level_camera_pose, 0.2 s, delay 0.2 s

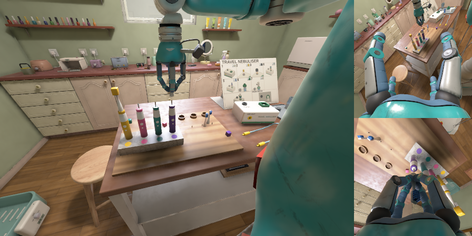R -17 127 374, 1 100 1, -99 1 -12, 5, tips 0 -8 123, 9 0 123, 0 10 124, -9 0 123. L -356 -70 -8, 49 40 78, 86 -40 -33, 126, tips 0 73 123, 73 0 123, 0 -73 123, -73 0 123. Base. Head -49 33. Camera 349, 0 55 84, 100 0 0
R496532343501600501401501488005t500500500i500500500m500500500r500500500 L411482248549540578586460467126t500500500i500500500m500500500r500500500 B500500500 E500500

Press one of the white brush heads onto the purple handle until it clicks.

R496533343501600501401501485000t500513493i480503487m500476483r521503486 E501500
